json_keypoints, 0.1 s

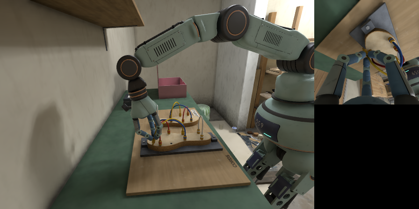R 595 126 92, -24 4 -97, -90 -39 20, 8, tips 0 -11 146, 11 6 147, -11 6 147. Base. Camera 593 605 393, -4 -93 -36, -100 6 -5
{"arm": {"points": [622.9, 121.4, 208.3, 607.1, 131.9, 89.0, 582.1, 121.0, 94.6], "thumb": [0.0, -11.2, 146.5], "index": [10.7, 6.2, 146.6], "middle": [-10.7, 5.9, 146.7]}, "base": [0.0, 0.0, 0.000]}

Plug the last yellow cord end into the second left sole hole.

{"arm": {"points": [623.0, 122.9, 211.8, 603.8, 131.9, 93.3, 585.9, 124.0, 97.3], "thumb": [0.0, -6.1, 146.5], "index": [6.7, 3.2, 146.6], "middle": [-5.8, 3.9, 146.7]}, "base": [0.0, -0.1, 0.000]}
